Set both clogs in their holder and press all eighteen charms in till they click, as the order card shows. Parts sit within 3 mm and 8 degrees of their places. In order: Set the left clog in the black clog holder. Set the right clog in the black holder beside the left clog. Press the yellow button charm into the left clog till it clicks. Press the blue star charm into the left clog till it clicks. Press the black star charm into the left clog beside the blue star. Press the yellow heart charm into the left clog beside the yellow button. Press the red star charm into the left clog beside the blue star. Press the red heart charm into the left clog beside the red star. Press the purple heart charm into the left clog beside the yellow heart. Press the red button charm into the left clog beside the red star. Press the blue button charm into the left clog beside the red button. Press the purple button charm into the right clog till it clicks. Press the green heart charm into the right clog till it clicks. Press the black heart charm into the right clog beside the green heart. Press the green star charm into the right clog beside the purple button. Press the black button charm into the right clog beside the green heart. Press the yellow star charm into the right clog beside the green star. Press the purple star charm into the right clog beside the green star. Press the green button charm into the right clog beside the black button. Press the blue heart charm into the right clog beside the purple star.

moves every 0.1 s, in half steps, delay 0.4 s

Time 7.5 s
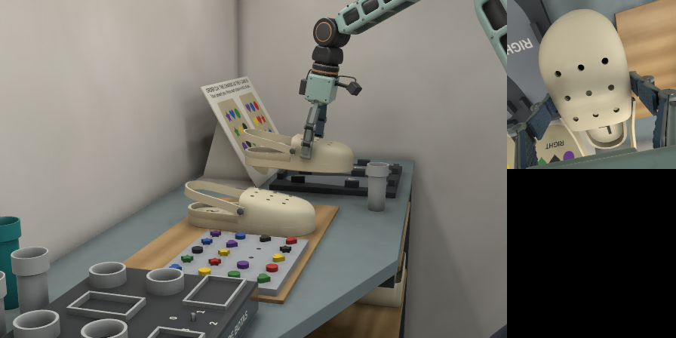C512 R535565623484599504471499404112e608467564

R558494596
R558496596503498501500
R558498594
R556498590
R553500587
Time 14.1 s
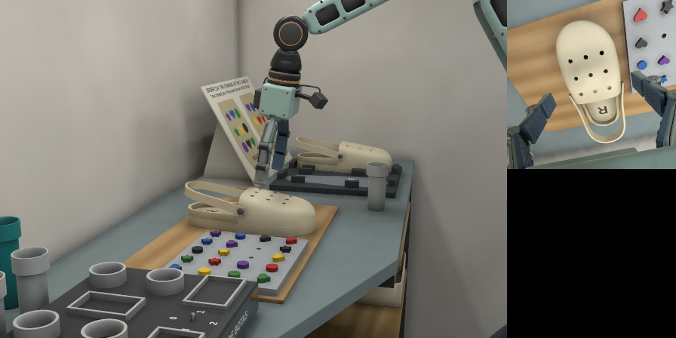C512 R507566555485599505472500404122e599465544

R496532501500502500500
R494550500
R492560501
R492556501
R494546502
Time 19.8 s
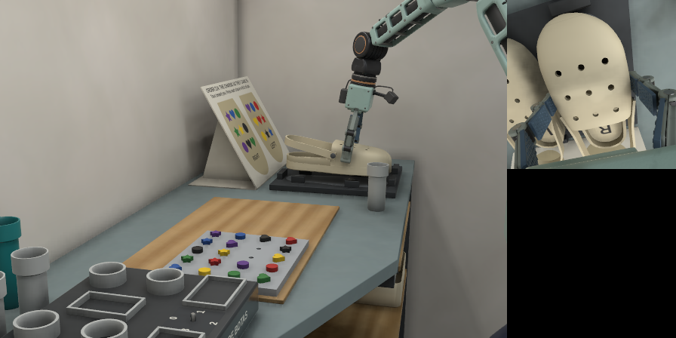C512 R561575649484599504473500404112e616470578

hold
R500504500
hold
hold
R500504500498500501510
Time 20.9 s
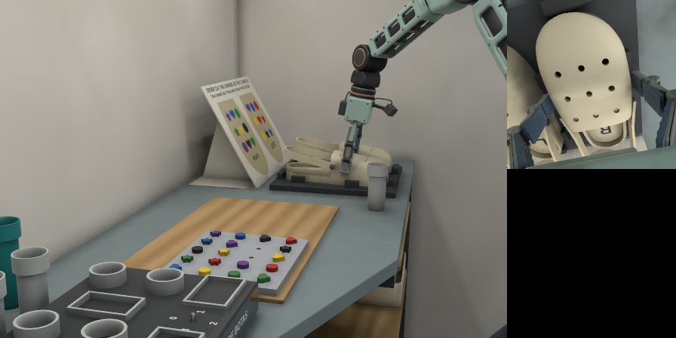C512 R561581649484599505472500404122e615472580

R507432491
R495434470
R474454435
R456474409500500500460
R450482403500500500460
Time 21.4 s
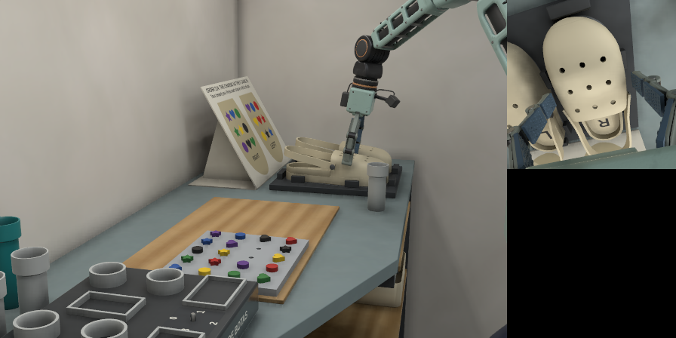C512 R562574648483599504473500404122e617470577

R451486405500500500460
R451490405501500502460
R450492403499500503460
R451492405499500503460
R451492405499500503460
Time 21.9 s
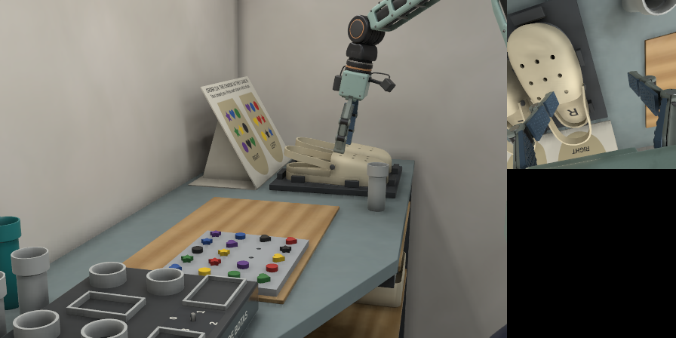C512 R553564627483598505472500404109e619463564

R449492401501500504470
R449496406
R449496406499498503500
R448496404499500504500
R451496405499500504500
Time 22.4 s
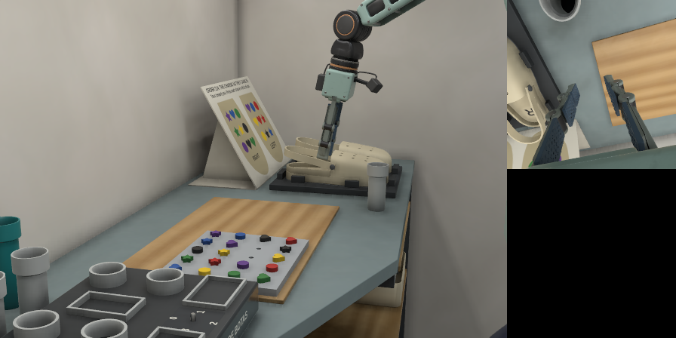C512 R539561601481598506472500404038e620459552

R448498404499500504500
R448500404499500504500
R448500404501500504500
R449500406501500504500e476508494
R449502406499500504500
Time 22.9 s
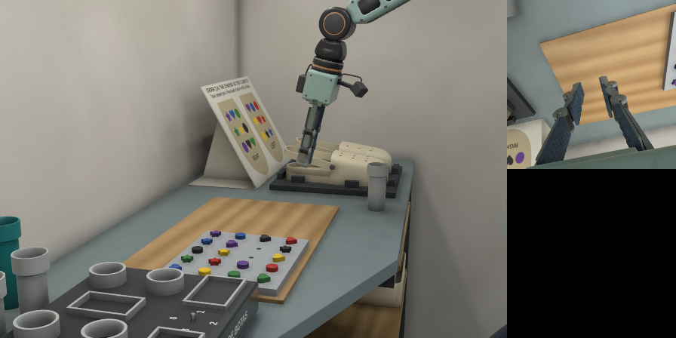C512 R525560574478597507472500404030e618458545

R449502406499500504500
R448504404499500504500
R449506406499500504500
R449506406500500506500
R448508404
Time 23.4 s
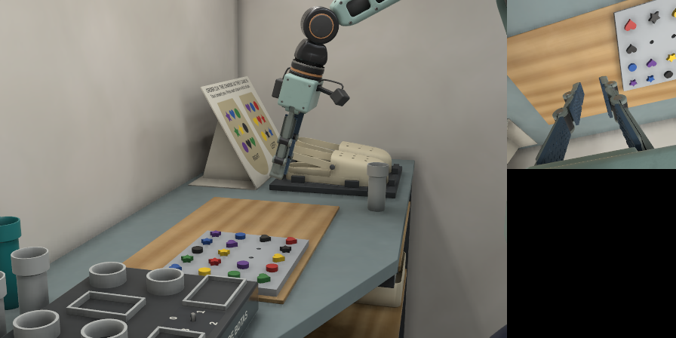C512 R511560547475597507471500404030e611460542

R450510403501500504500
R449514406501500504500
R448516404
R448520404499498503500
R450524410499498504500
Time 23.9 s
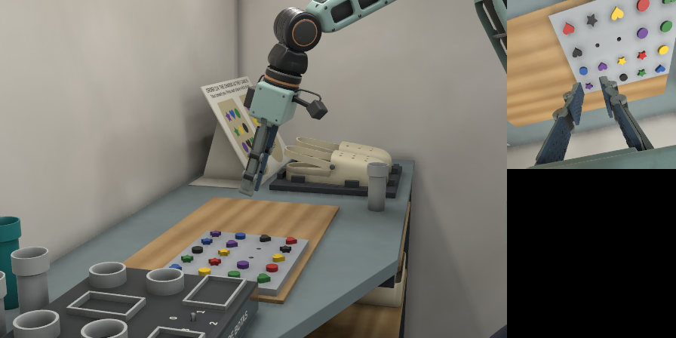C512 R497562521472596508471500404030e599465536

R454532415
R461540429
R473544450
R485540471
R494532489
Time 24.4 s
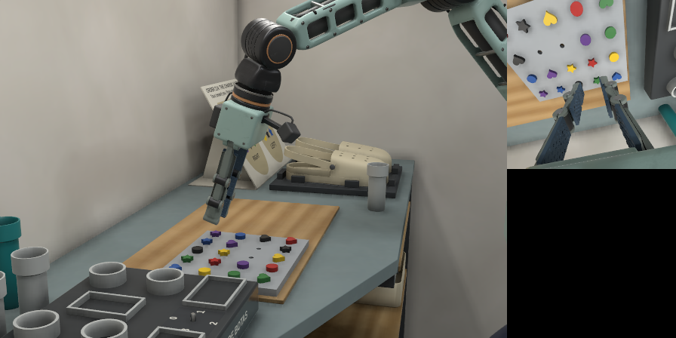C512 R485567498471595509471500404030e583475524

R498520501
hold
hold
hold
hold
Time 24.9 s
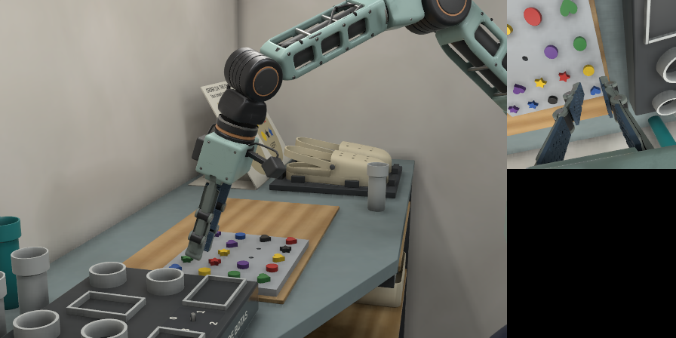C512 R478578485470595509471500404030e575485517

hold
R503524497
R507546495
R505538496
R502512499
R500502500
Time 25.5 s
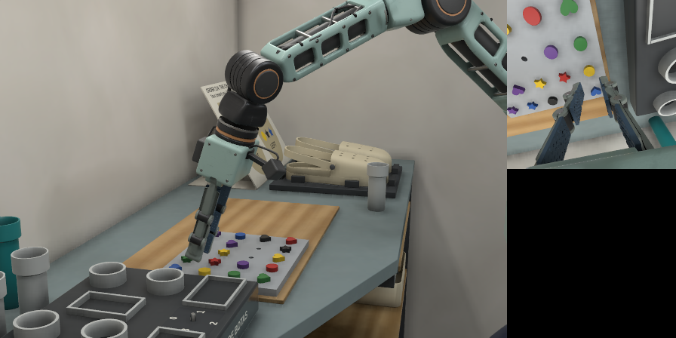C512 R478579486469595509471499404030e575485517

hold
R500500500500500500479
hold
hold
hold
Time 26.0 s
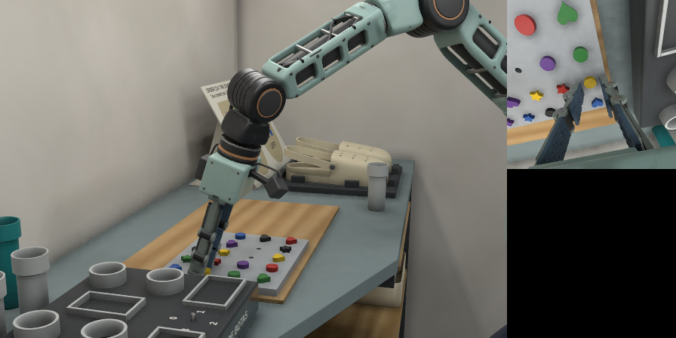C512 R479585485469595509471500404030e573486516

R500496500
R500482500
R501464504
R511448519
R523440540
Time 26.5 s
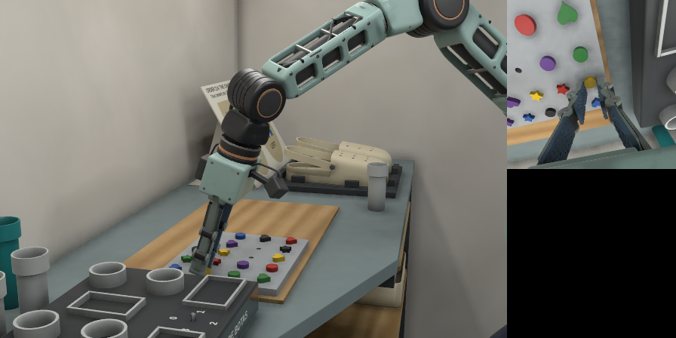C512 R479585485469595509471500404019e574486516

R537444565
R547456581e553446553
R552468590
R553472593
R554476595502502499500
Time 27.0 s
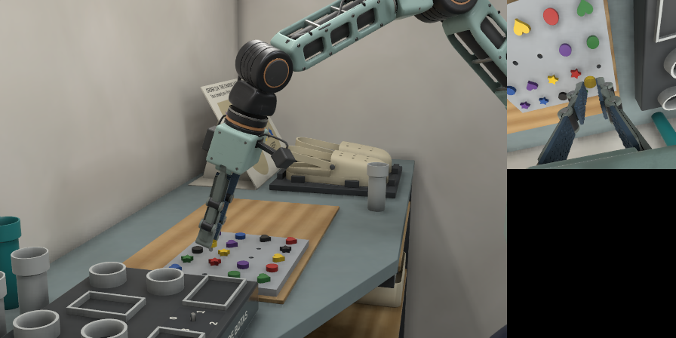C512 R483573491469595509472499404019e579480519

R552480592
R552484592501500502500
R554484595
R556486595503500501500
R552488592503500501500
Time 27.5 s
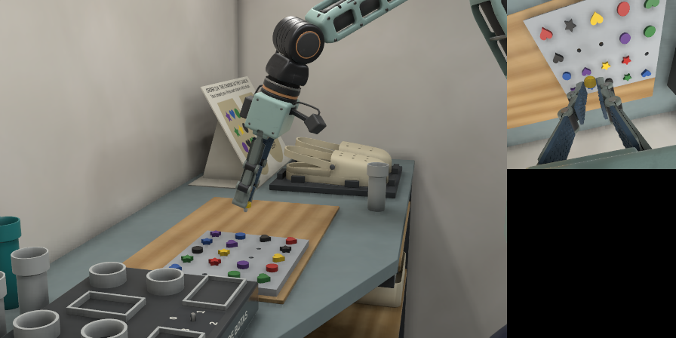C512 R497565516468594509471499404019e596466532

R553488593
R554488595501500502500
R554490595
R553492593503500501500
R553494593503500501500
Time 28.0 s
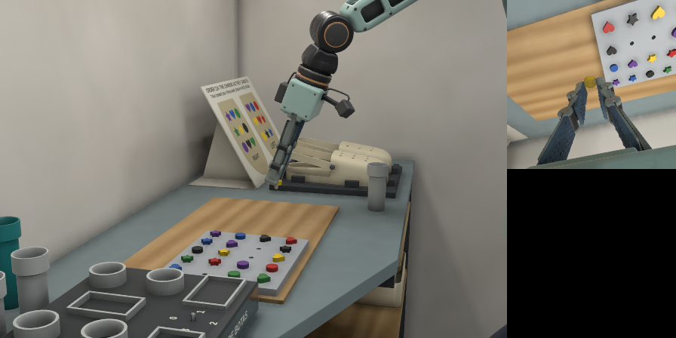C512 R511561542465593510472499404019e614458537

R554492595501500504500
R554492595
R553494593503500501500
R553498593503500501500
R551496594501500504500
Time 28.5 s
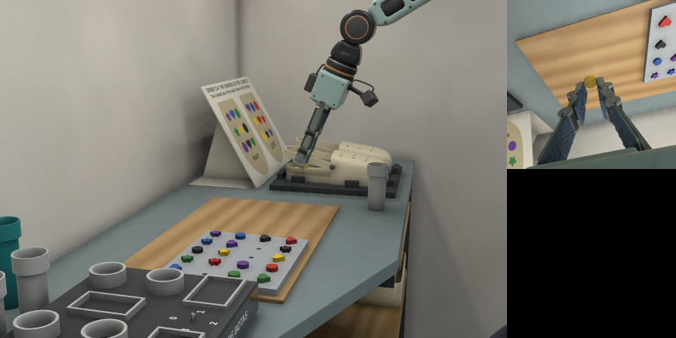C512 R526558569463592510472500404019e627455538

R553496598
R554496595503502501500
R553498593503500503500
R553500593
R552500596501500504500
